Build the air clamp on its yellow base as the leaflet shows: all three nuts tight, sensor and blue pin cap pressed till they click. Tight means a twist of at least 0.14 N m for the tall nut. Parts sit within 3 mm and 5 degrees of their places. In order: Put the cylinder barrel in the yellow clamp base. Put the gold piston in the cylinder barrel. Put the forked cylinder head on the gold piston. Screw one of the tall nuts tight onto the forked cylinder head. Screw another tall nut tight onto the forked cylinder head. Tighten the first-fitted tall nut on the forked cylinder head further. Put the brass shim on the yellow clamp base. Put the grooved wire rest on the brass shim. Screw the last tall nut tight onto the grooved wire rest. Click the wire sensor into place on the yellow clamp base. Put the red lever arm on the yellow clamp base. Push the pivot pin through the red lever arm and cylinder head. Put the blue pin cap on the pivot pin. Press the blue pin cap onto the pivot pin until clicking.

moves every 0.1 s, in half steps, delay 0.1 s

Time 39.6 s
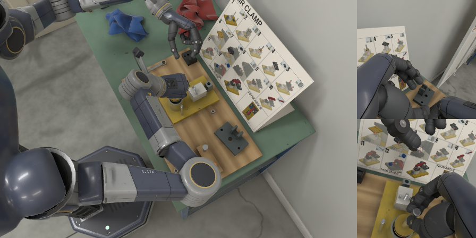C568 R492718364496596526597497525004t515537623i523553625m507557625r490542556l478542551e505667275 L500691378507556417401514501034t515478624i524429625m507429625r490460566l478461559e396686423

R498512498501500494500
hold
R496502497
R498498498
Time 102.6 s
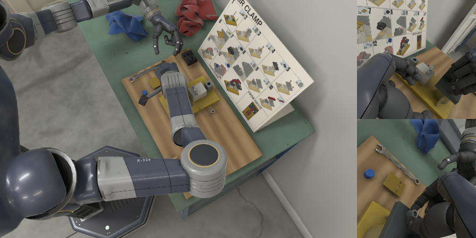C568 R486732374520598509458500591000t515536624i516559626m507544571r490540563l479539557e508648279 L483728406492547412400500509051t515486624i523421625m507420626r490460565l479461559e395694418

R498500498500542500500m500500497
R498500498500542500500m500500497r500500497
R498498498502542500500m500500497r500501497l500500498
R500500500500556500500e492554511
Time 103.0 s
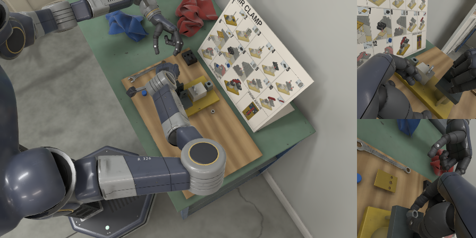C568 R486732374521598502488500599000t514536624i516558626m507544568r490540560l479539555e508650280 L483727406492546412400500509051t515486624i523421625m507420626r490460565l479461559e395693418

R500500500500578500500t503515495m500500497r500501497l500501498
R500498502500594498500e476556559
R502498502500598498500
R502500502500598500500m500501498r500501499l500501499e461536586
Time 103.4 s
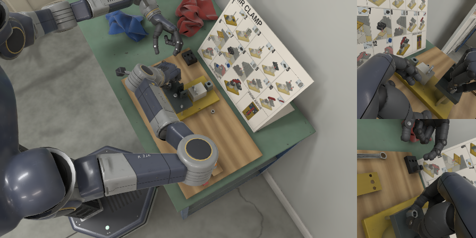C568 R486732374519598490547500588000t515535624i516558626m507544565r490541557l479540552e505663287 L483727406492547412400500509051t515486624i523421625m507420626r490460565l479461559e395693418

R502500500500600500500
R502498500498600498500e449526582
R502500500498598500500i502485494r499501499l500501499
R502500498498576500500
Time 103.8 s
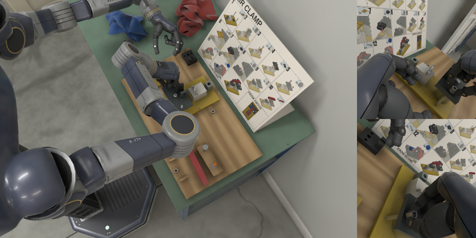C568 R486732374507598480595500531001t515535625i516557626m507545563r490541557l479541552e495670305 L483727406492546412400500509051t515486624i523421625m507420626r490460565l479461559e395694418

R501498496498536500500
hold
hold
hold
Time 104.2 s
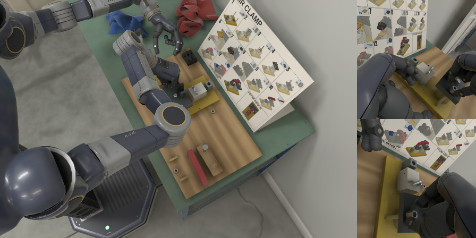C568 R486732374502598478600500506001t515535625i516557625m507545563r490542556l478542551e489673312 L483727406492546412400500509051t515486624i523421625m507420626r490460565l479461559e395694418

R498498498500498500500t501508498i501493498
R498498498500490500500t499500500i500499500e507492495
R498498498502456500500t500498500i500501500e526486473
R497500496502420500500t500497500i500502500
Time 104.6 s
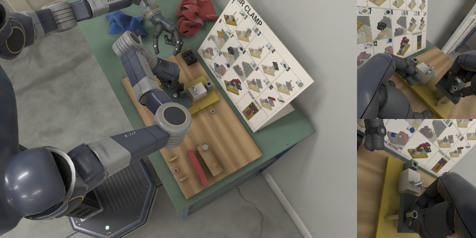C568 R486732375503598479599500514003t515534625i516559626m507545563r490542556l478542551e490672311 L483727407492546412400500509051t515486624i523421625m507420626r490460565l479461559e395693418

R497500494500404500500t500497499i500503499e552476428
R497498494500402500500t500497499i500504499m500500502r500499502l500499501
R497498494500402500500i499504500m500500504r501497503l501497503e545466417
R495500493500402502500t500499500i499502500m500499504r500499506l501498505
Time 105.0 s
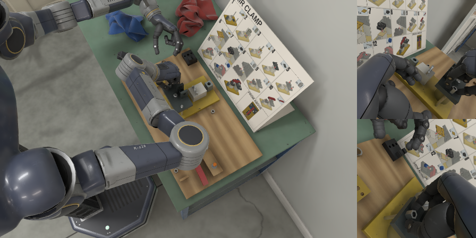C568 R486732374517598486565500576008t515530624i516562625m507545564r490541557l478541551e500667297 L483727406492546412400500509051t515486624i523421625m507420626r490460565l479461559e395694418

R497498494502402502500m499499507e532450422
R497498494502406502500m499500504r500500504l500500502
R499498494502428502500m499501504r500500502l500501503
R500498498502448502500m500500502r500500502e507446493
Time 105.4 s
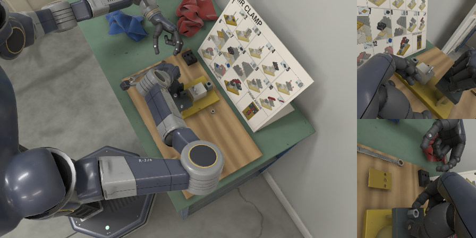C568 R486732373522598499499501600009t515530624i515564625m506544570r490540562l479539556e507657281 L483727406492547412400500509051t515486624i523421625m507420626r490460565l479461559e395693418

R500498498502456502500m500500502r500500502l500500503
R500498498500460500500m500500502r500500502
R502498498500462500500m500500502r500500502
R502498498502462500500e503508492
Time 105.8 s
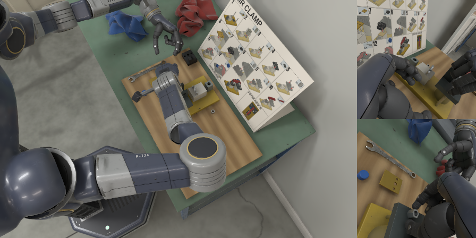C568 R486732374520598507466501594009t515530624i515564625m506544573r490540565l478539559e508645281 L483727406492546412400500509051t515486624i523421625m507420626r490460565l479461559e395694418

R501498496502462500500e504560468
R497498494500462500500m500500501e501584464
R497498496500462500500e493586473
R499500496500466500500e490572487
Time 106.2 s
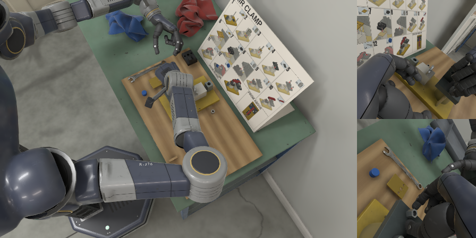C568 R486732374517598513441500581009t515530624i515564625m506544574r490540566l478539559e508652277 L483727406492547412400500509051t515486624i523421625m507420626r490460565l479461559e395694418

R498500498500478500500
hold
hold
hold
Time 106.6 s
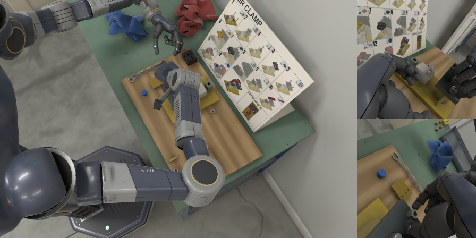C568 R486732374515598515431500572009t515530624i515564625m506544574r490540566l478539559e507662275 L483727406492547412400500509051t515486624i523421625m507420626r490460565l479461559e395693418

R500498498500502500500t500504500i500496500
R500498498500504500500t500505500
Ri500495500
R498498498500504500500t500504500i501495500
R498498498500518500500t500504500i500499500e505472505
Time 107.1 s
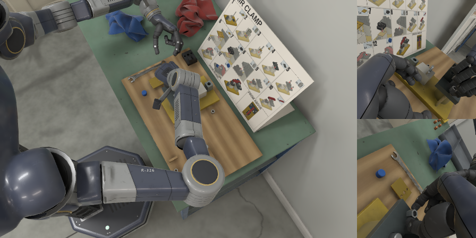C568 R486732374515598514432500573004t515534624i515561626m506544574r490540566l478539559e507661275 L483727406492547412400500509051t515486624i523421625m507420626r490460565l479461559e395693418

R498500498500532500500t500502499i500497499
R498500498500538498500t501507498i501491497m500500498r500500498l501500499
R498500498500540498500t502512495i503484494m500500497r500500497l501500497e502436529
R498500498500540500500t502514495i503483494
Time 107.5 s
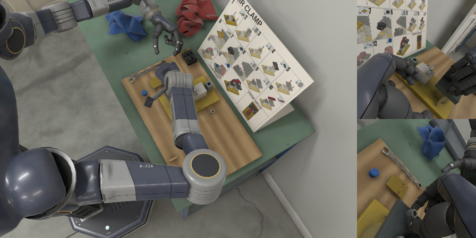C568 R486732374519598511448500586002t515535624i516560626m506544574r490540566l478539559e508653277 L483727406492547412400500509051t515486624i523421625m507420626r490460565l479461559e395694418

R496498497500540502500t502514495m500500497r500500497
R496498497500542502500m500500497r500500497l501501498
R496498497502544500500m500500497l501501498e498538500
R498498498502544500500m500500497r500500497l500500498
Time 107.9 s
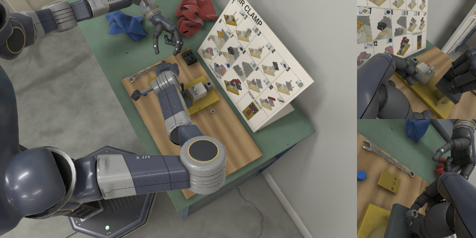C568 R486732374520598504476501597000t514536624i516558625m506544570r490540562l479540556e508648280 L483727407492546412400500509051t515486624i523421625m507420626r490460565l479461559e395694418

R498500500500558500500m500500497l500500498
R498500500498580500500m500500497r500501497l500500498e483564538
R500498502500594498500
R500498502500600498500t503514495m500500497l500501498e465548580
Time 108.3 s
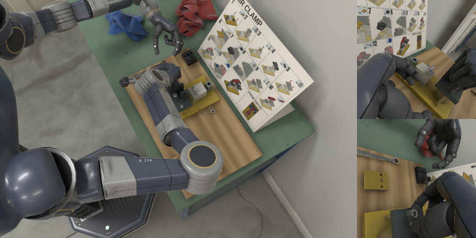C568 R486732374520598495522500597000t514536624i516558625m506544567r490540559l479540553e506660283 L483727406492547412400500509051t515486624i523421625m507420626r490460565l479461559e395693418

R502498502500600500500
R502500500498600500500t503515495m500501497r499501499e452532587
R502498500498600500500
R502498500498600498500e446518578
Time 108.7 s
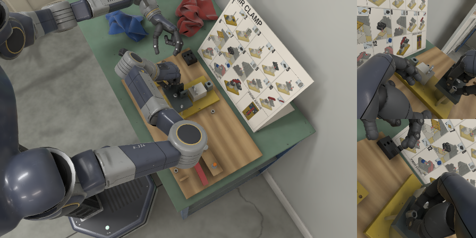C568 R487732374511598483583500556001t515534624i516557625m507544564r490541557l478541551e498669301 L483727406492547412400500509051t515486624i523421625m507420626r490460565l479461559e395693418

R500500498498574500500i502487495r500501499l500501499
R498498498498532500500
Rt504517494r500501499
hold
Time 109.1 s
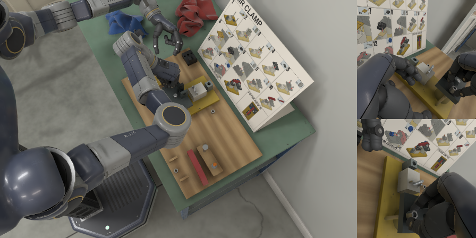C568 R487732374502598479600499507002t514534624i516557625m507545563r490542556l478542551e490672312 L483727407492546412400500509051t515486624i523421625m507420626r490460565l479461559e395693418

Rt504516495i502488496
Rt502508498i501494498
R498498498500496500500t500499500i500499500
R498498498502470500500t500498500i500501500
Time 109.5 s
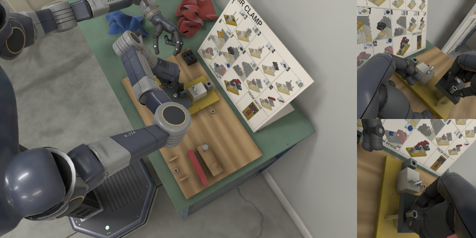C568 R486732374502598478600500507002t514535624i516558625m507545563r490543556l478542551e489672312 L483727406492547412400500509051t515486624i523421625m507420626r490460565l479461559e395694418

R498498498502432500500t500497500i500502500
R497500496500410500500t500497500i500503499e549478434
R495500491500404500500
R495498491500402500500t500498500e547468417
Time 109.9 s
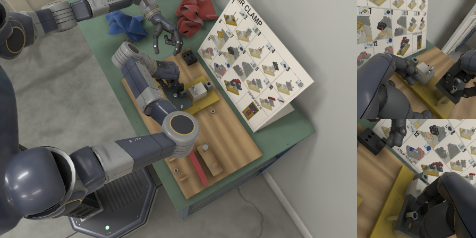C568 R486732375511598482587499549007t514531624i516560625m507545563r490543556l478542551e496670303 L483727407492546412400500509051t515486624i523421625m507420626r490460565l479461559e395693418

R497498494500402502500t500499500i499502500m500500502r500499502l500499501e543460417
R497500494500402502500t501500500
R497500492500402502500m500499507r500498506l501498505e527446433
R499498494502418502500m500499504r500500505l501499503e520434456
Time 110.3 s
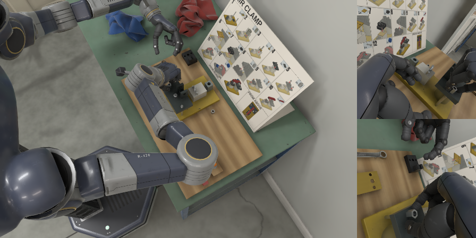C568 R486732374521598493530500595009t514530624i515563625m507545564r490542557l478541551e505662285 L483727406492546412400500509051t515486624i523421625m507420626r490460565l479461559e395694418

R501498496502440502500m500499507r500499503l501499506
R501500496502454502500m500500505r500500502
R501498496502460502500r500500502l500499504
R501498496500460500500r500500502
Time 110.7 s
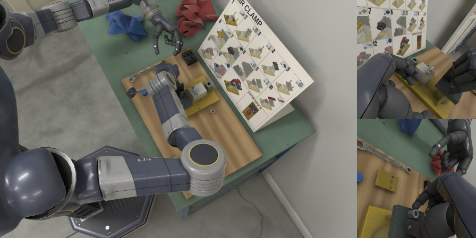C568 R486732374521598504479500598009t515530624i515563625m507543571r490541562l479540557e508649280 L483727406492547412400500509051t515486624i523421625m507420626r490460565l479461559e395693418

R502498498500462500500m499500502r500500502
R502498498500464500500r500500502
R499498496500462500500r500500502e503580464
R497498496502462500500e498592466
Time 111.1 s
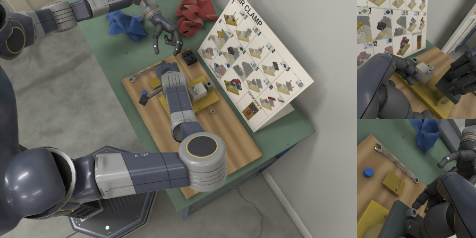C568 R487732374519598510453500588009t515530624i515563625m506544574r490541565l478539559e508645280 L483727406492546412400500509051t515486624i523421625m507420626r490460565l479461559e395693418

R499500496502462500500e491584477
R499500496500472500500
R498500498500488500500
hold
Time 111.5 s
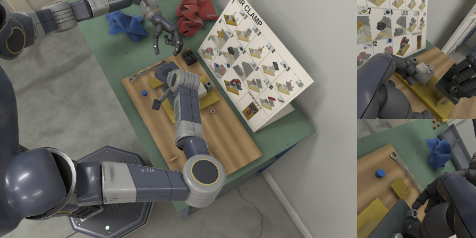C568 R486732373515598515432499573009t515530624i515563625m506544574r490541566l478539559e507661275 L483727406492547412400500509051t515486624i523421625m507420626r490460565l479461559e395693418

R498498498
Ri500501500
Rt500505500i500497500
R498498498500504500500
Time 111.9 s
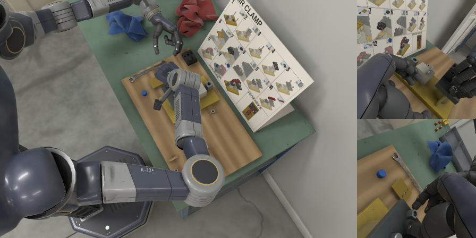C568 R486732374515598515431500572009t515530624i515564625m506544574r490541566l478539559e507661275 L483727406492547412400500509051t515486624i523421625m507420626r490460565l479461559e395693418

hold
Rt500504500i500496500
R498500498500510500500t500504500
R498500498500526500500t500501500i500499500e505466507
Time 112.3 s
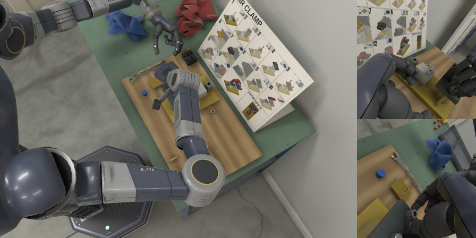C568 R486732374515598515433500574003t515535625i515560625m506544574r490541566l478539559e507661275 L483727406492546412400500509051t515486624i523421625m507420626r490460565l479461559e395693418

R498500498500536500500t501507498i501494498m500500499r500500499l501500499
R498500500500540498500t502512495i502488495m500500497r500500497l501500497e505432525
R498500500500540500500t502514494i503485494e501430536
R498498498500538502500m500500497r500500497
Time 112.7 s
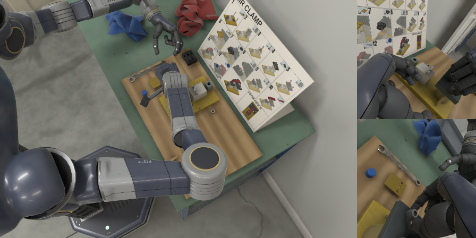C568 R486732374520598510455500589000t515536624i516559625m506544573r490541564l479539557e508650278 L483727406492546412400500509051t515486624i523421625m507420626r490460565l479461559e395693418

R496498497500540500500t501515495i502486495m500500497r500500497l501501498
R496498497500540500500m500500497l501501498
R498498498500540500500t502515495m500500497r500500497l500501498
R498498498500542500500
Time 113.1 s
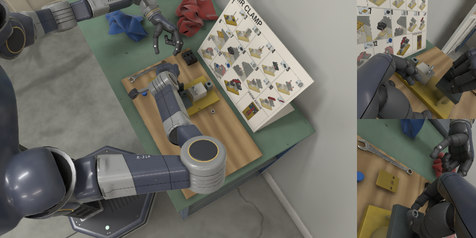C568 R486732374521598503483500599000t514537624i516559625m506544569r490540561l479540555e508647281 L483727406492546412400500509051t515486624i523421625m507420626r490460565l479461559e395693418

R500498500500560500500m500500497r500501497l500500498e490558517
R500498502500584498500e482560542
R500498502500596498500t502514495m500500497r500501498l500501498e473554567
R502498502500600498500
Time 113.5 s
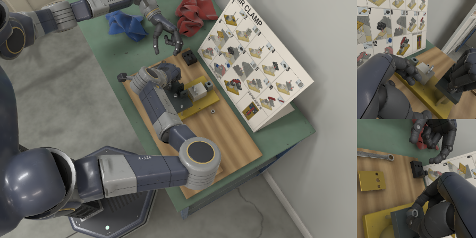C568 R486732374520598492535500594000t515537624i516559625m506544566r490541558l479540553e506660285 L483727406492547412400500509051t515486624i523421625m507420626r490460565l479461559e395693418

R504498503500600498500m500500497r499501498l500501499e459536585
R504498503500598498500
R504498501500598500500e449524578
R504498499500596500500
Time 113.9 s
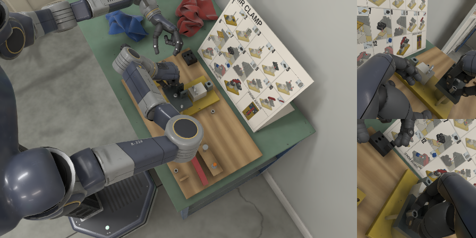C568 R486732374510598481590500544001t515535624i516558625m506544563r490542556l478541551e497669302 L483727406492547412400500509051t515486624i523421625m507420626r490460565l479461559e395694418

R502498498498566500500
R500498498498526500500
hold
R501498496
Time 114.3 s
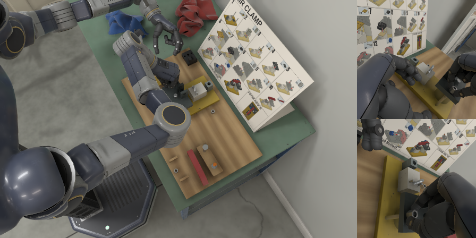C568 R486732374502598479600500506001t515536624i516558625m506544563r490542556l478541551e490672312 L483727407492546412400500509051t515486624i523421625m507420626r490460565l479461559e395693418

Rt502514495i502489496m500501500r500501500
R500498498500498500500t501506499i501495499
R500498498500494500500t500499500i500501500m500499500r500499500
R501498496500464500500t500498500i500502500m500499500r500499500e521488479
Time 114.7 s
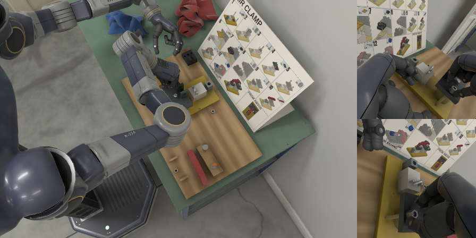C568 R486732374502598479600500508002t515535624i516559625m506545563r490543556l478541551e490672312 L483727406492546412400500509051t515486624i523421625m507420626r490460565l479461559e395693418

R499498496500426500500t500498500i500503500
R497498496500406500500e551476430
R495500493502402500500i499501500e550470424
R495500493502402500500t499500499
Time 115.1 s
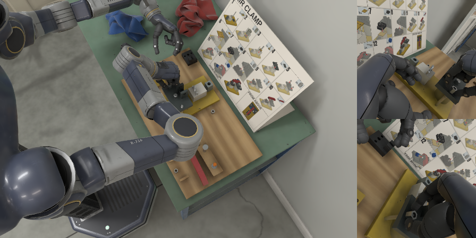C568 R486732374513598483580500560006t515531625i516561625m506544563r490542556l478541551e497669302 L483727406492546412400500509051t515486624i523421625m507420626r490460565l479461559e395693418

R495500493500402502500e539464416
R495498493500402502500t500499500m500500503r500499502l500499502
R497498494500402502500t500498500i500501500m500499504r500499506l500499503e526440437
R499498494502420502500
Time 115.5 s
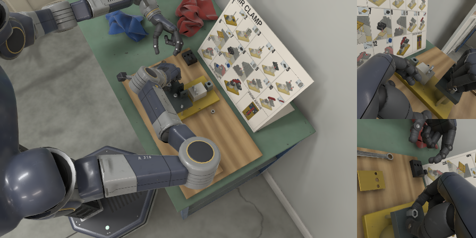C568 R486732374521598495518501598007t515531624i515562625m506544564r490541557l478541552e505661285 L483727406492546412400500509051t515486624i523421625m507420626r490460565l479461559e395693418

R499496496504446503500t500499500i500501500e508446487
R498498498502458502500m500500502r500500502l500500502
R499500496500460500500m500500502
R501498496500462500500m500500502r500500502
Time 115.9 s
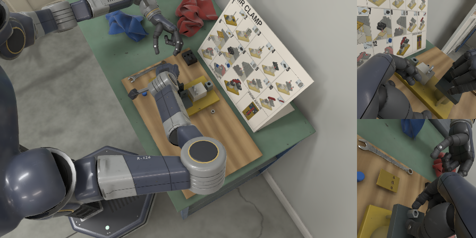C568 R486732374521598505476500597008t515530624i515564625m506543567r490540563l478540555e508648281 L483727406492547412400500509051t515486624i523421625m507420626r490460565l479461559e395694418

R500498498502464500500m500500502r500500502l501500502
R500498498502466500500m500500502r500500502e505536478
R499498496500464500500m500500502r500500502e505580460
R499498496500462502500m500500502l500500502e499592464
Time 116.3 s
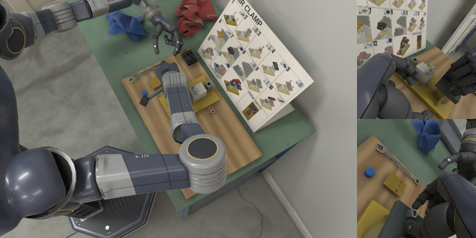C568 R486732374519598511450500587008t515530624i515564625m506542569r490540565l479540557e508644281 L483727406492546412400500509051t515486624i523421625m507420626r490460565l479461559e395694418

R499498496500464500500m500500502e493580479
R497500496500470500500m500500502
R498500498500484500500m500500502l500499501
Rm500500502
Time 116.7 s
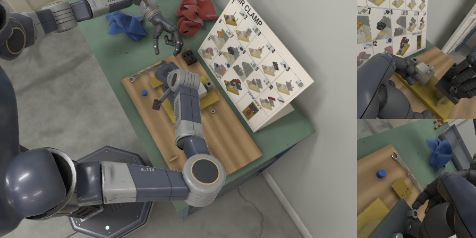C568 R486732374515598515431500573008t515530624i515564625m506542571r490540566l478540559e507660275 L483727406492547412400500509051t515486624i523421625m507420626r490460565l479461559e395694418

Rm500501502
Rl501500500
Rt500504500i500496500
R498498498500502500500m500501501
Rt500504500i500496500
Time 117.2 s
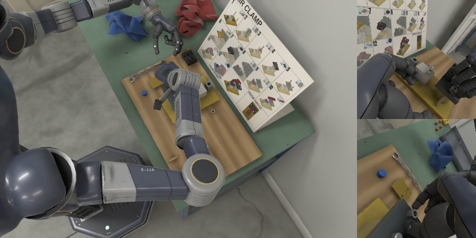C568 R486732374515598515431500572008t515531624i515563625m507543574r490540566l479539560e507661275 L483727406492547412400500509051t515486624i523421625m507420626r490460565l479461559e395694418

R498500498500502500500t500504500i500495500
R498500498500508500500t500504500i500501500
R498498498500522500500t501500500i500498500e504474501
R498498498500534498500t501506498i501493497m500500499r500500499l500500499
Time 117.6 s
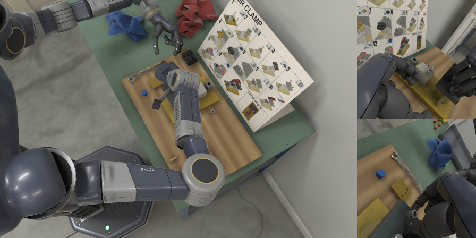C568 R486732374515598514433500575002t515535624i515560626m507544574r490540566l479539560e507660275 L483727406492547412400500509051t515486624i523421625m507420626r490460565l479461559e395694418

R498500498500538498500t501511496i502486495m500500497r500500497l500500497e506440519
R498500498500540500500t501514495i503483494e502428531
R498498498500540500500m500500497r500500497
R498498498500538500500m500500497r500500497l501501498
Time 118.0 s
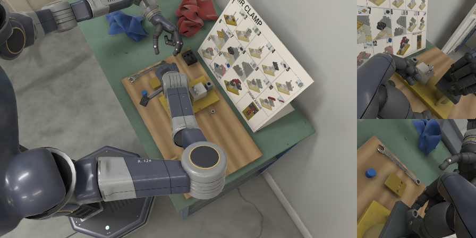C568 R486732374519598509456500590000t515536624i516559625m507544572r490540564l479539557e508647280 L483727406492546412400500509051t515486624i523421625m507420626r490460565l479461559e395694418

R498500498502540500500t502513495m500500497l501501498
R498500498502540500500m500500497r500500497l501501498
R498498498500540500500m500500497r500500497l500500498
R498498500500554500500e492550513
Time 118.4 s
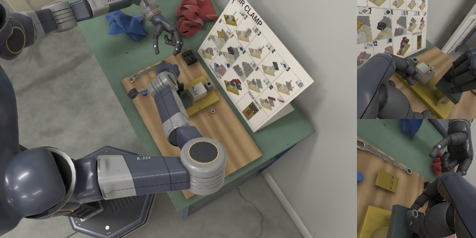C568 R486732374521598504485500599000t515536624i516559625m507544569r490540561l479540555e508650280 L483727406492547412400500509051t515486624i523421625m507420626r490460565l479461559e395694418

R500500502500578500500m500500497r500501497l500500498
R500498502500594500500e476558559
R502498500500598498500t502514495i502486495m500500497l500501498
R502498502498598498500e461538586
